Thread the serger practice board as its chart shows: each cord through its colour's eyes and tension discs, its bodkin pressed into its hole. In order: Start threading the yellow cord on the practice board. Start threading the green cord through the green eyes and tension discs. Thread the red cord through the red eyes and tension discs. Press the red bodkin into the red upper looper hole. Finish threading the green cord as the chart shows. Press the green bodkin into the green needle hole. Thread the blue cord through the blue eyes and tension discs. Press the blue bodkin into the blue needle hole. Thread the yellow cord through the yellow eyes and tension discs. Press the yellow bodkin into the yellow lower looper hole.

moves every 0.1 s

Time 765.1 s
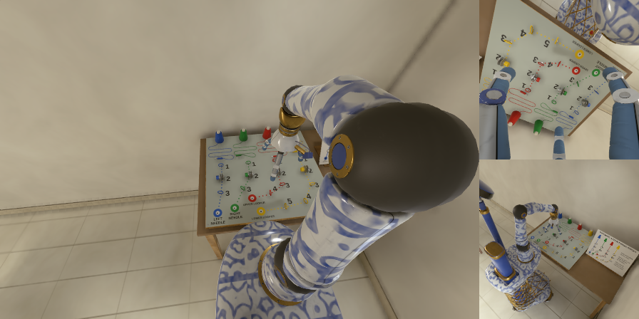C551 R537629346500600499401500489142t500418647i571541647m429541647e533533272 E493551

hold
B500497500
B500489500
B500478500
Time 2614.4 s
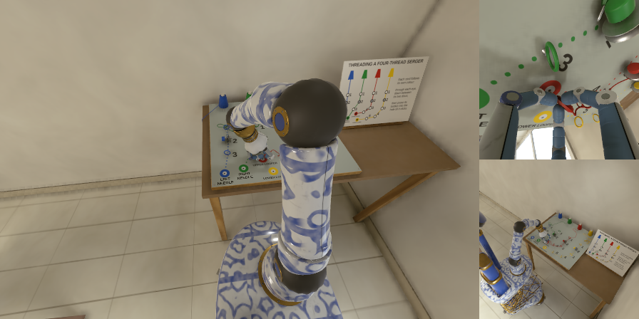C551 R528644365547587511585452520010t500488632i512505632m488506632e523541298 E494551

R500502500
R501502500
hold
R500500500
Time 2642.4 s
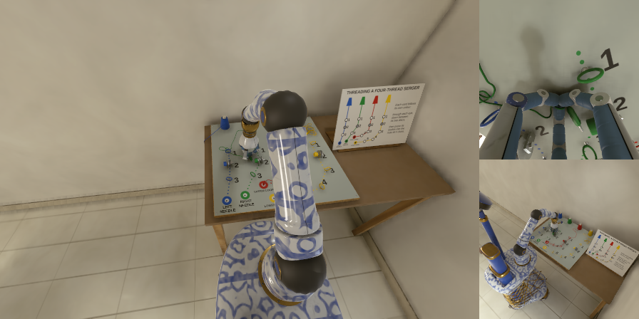C551 R511671388500600500565500424000t500493634i506503633m492504634e523559324 E494551

R495499502
hold
R499500501
hold
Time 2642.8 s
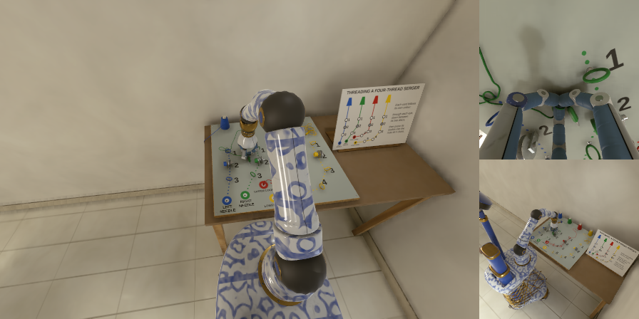C551 R510671389500600500565500424000t500493634i506503633m492504634e522560324 E494551

R500500500
hold
hold
hold
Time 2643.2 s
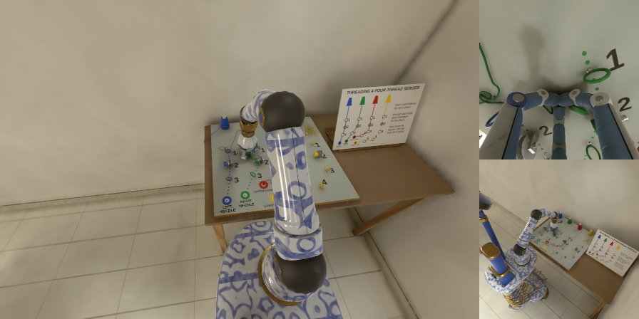C551 R510671389500600500565500424000t500493634i506503633m492504634e522560324 E494551

hold
hold
hold
hold
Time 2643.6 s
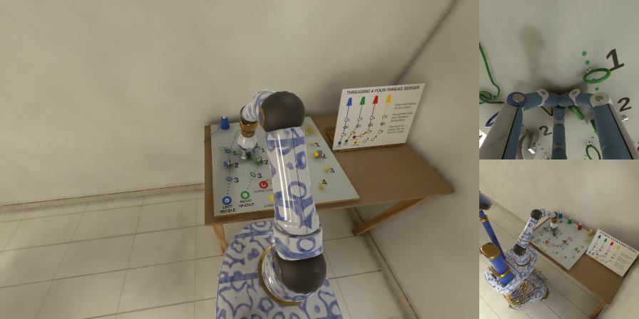C551 R510671389500600500565500424000t500493634i506503633m492504634e522560324 E494551

hold
hold
hold
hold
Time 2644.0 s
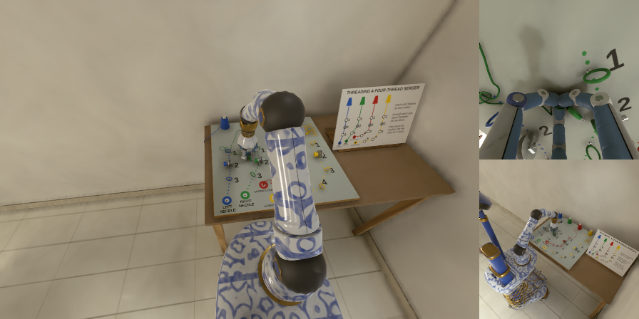C551 R510671389500600500565500424000t500493634i506503633m492504634e522560324 E494551

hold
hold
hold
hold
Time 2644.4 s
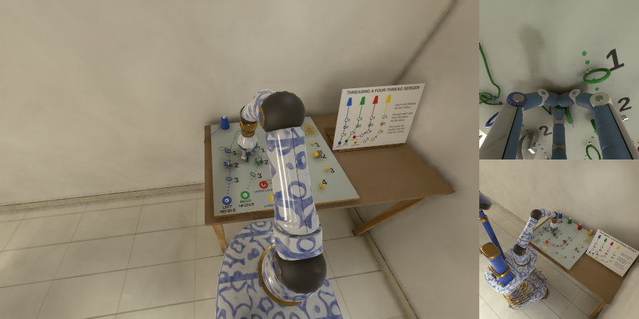C551 R510671389500600500565500424000t500493634i506503633m492504634e522560324 E494551

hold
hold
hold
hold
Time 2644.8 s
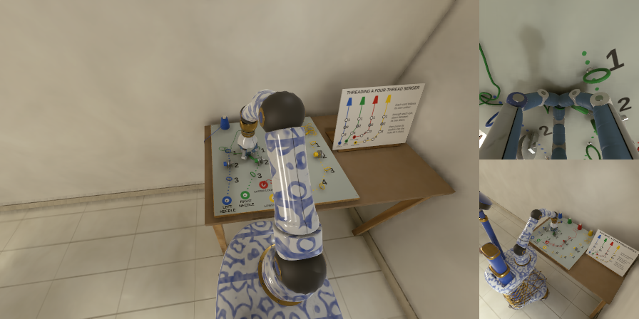C551 R510671389500600500565500424000t500493634i506503633m492504634e522560324 E494551

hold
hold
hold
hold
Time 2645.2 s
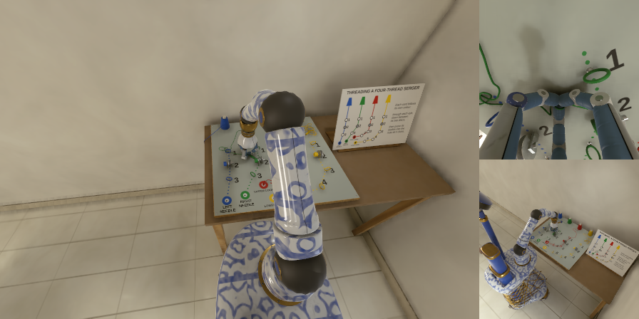C551 R510671389500600500565500424000t500493634i506503633m492504634e522560324 E494551

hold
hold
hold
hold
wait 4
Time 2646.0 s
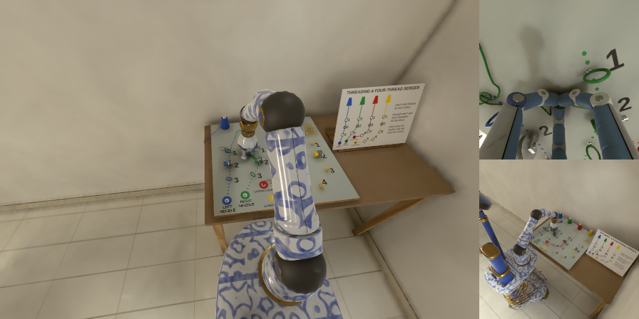C551 R510671389500600500565500424000t500493634i506503633m492504634e522560324 E494551

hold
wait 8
R498500501
R496500503
R494500505
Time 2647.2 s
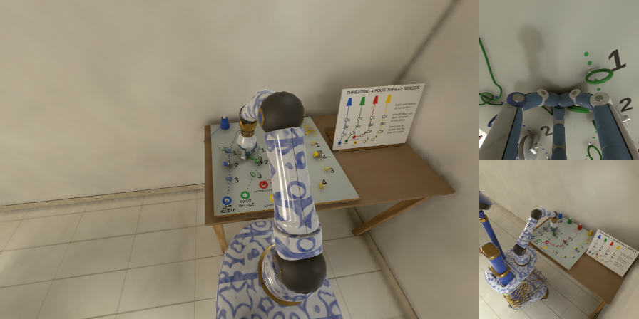C551 R509671389500600500565500424000t500493634i506503633m492504634e521560325 E494551

R493500506
R492500507
R491500508
R492500510
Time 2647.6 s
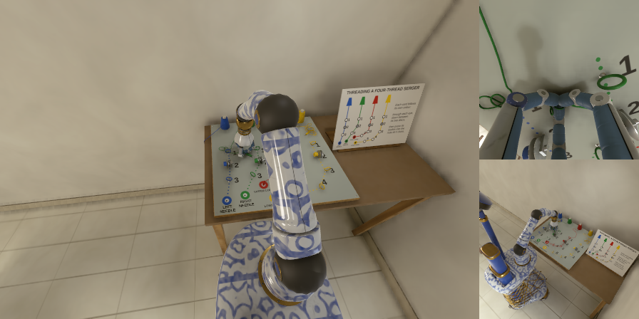C551 R505671393500600500565500424000t500493634i506503633m492504634e520563327 E494551

R493500511
R494500512
R495500512
R496500512
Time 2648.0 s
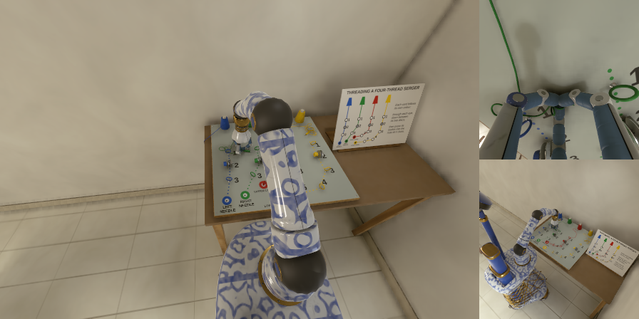C551 R503671398500600500565500424000t500493634i506503633m492504634e518567329 E494551

R497500512
R497500513
R498500513
R499500513
